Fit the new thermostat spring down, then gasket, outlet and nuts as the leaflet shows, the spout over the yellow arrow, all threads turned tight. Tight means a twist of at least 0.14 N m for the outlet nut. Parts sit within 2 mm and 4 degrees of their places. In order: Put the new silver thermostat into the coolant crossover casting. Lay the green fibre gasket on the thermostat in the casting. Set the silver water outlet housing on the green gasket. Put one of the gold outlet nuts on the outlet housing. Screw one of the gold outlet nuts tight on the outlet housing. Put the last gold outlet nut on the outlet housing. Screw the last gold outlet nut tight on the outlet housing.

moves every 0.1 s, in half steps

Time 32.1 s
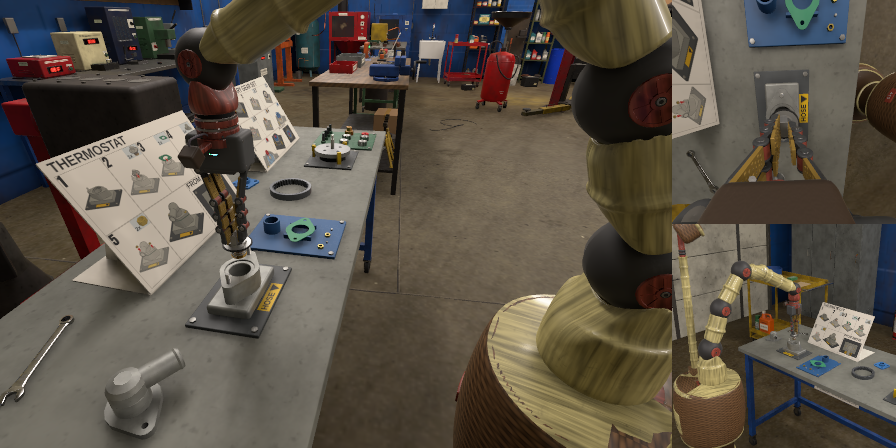C530 R454583386500600500599500483011e548471360

R501518498
R501524498
R500526500
R503532499
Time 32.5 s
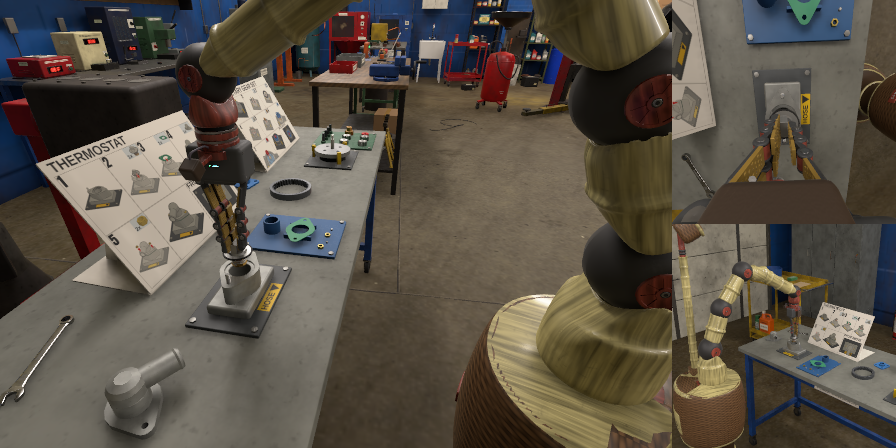C530 R454588386500600500599500483011e546473360

R503536499
R503532499
R502524501
R502516501
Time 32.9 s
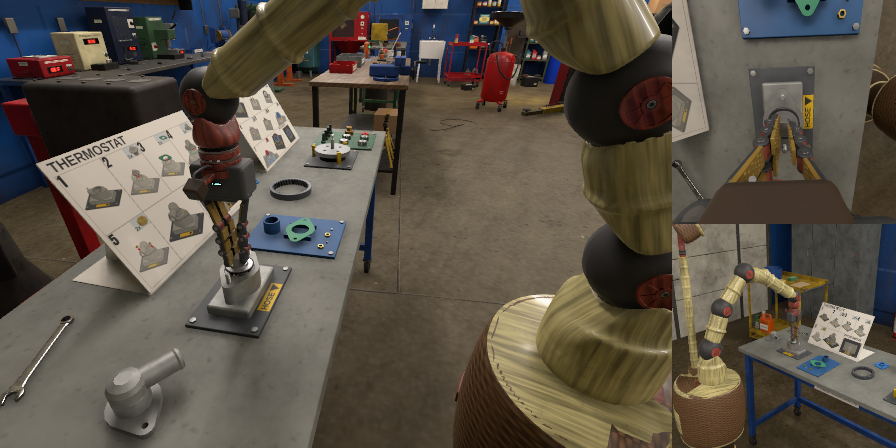C530 R454595385500600500599500483011e543475361

R503512499
R503506499
hold
hold
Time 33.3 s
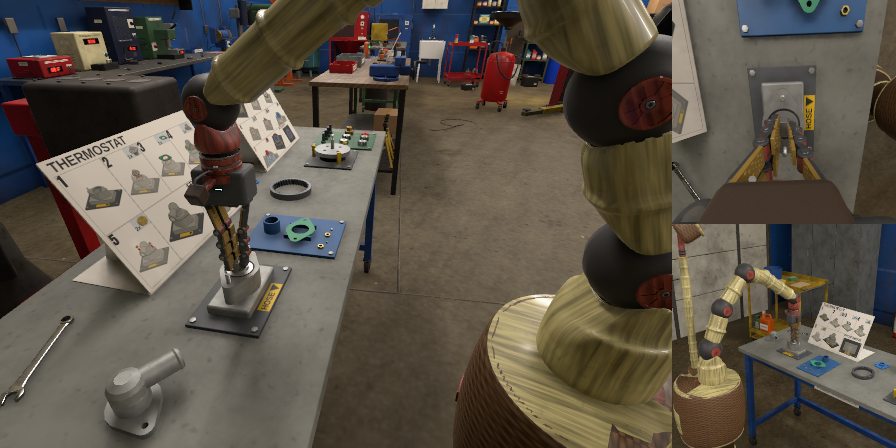C530 R454597385500600500599500483011e542475361

hold
R502500497
R503500499
R503500502
R504500505
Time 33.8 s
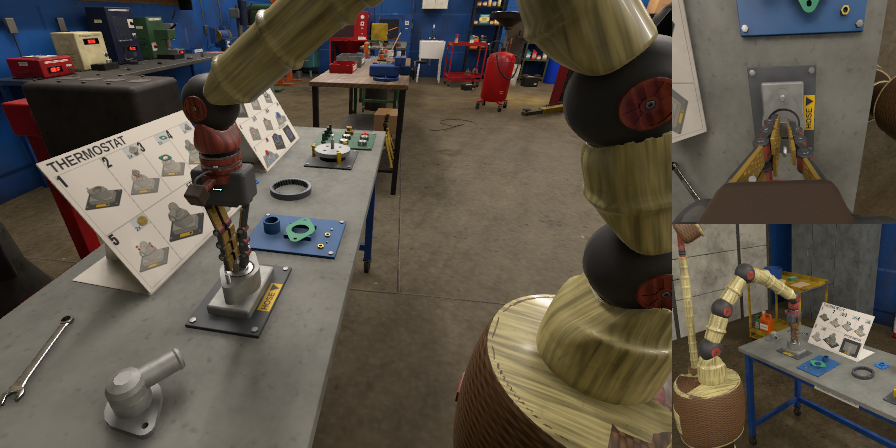C530 R454597385500600500599500483011e542476361

hold
hold
R503500499
hold
hold
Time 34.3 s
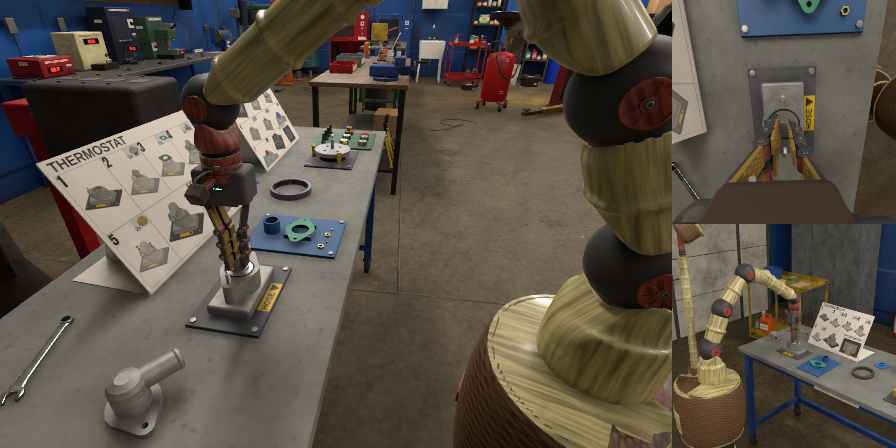C530 R454597386500600500599500483011e542476361

R503500499500500500515
hold
hold
hold
hold
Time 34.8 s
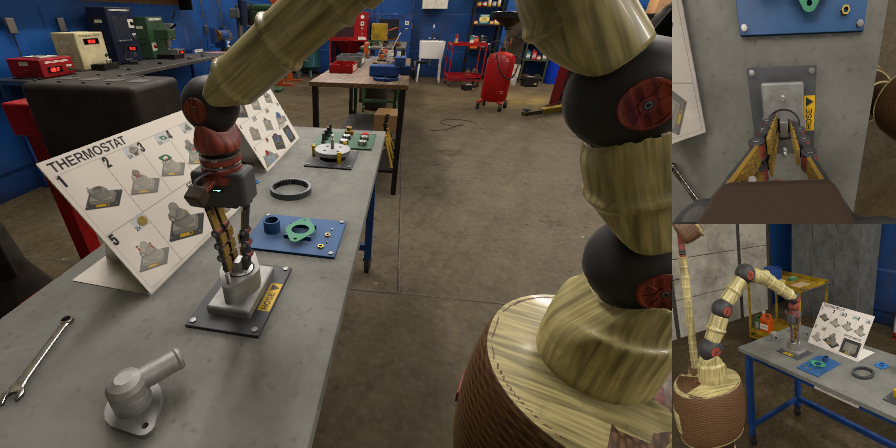C530 R454598385500600500599500483023e542476361

hold
hold
hold
R502494501
hold
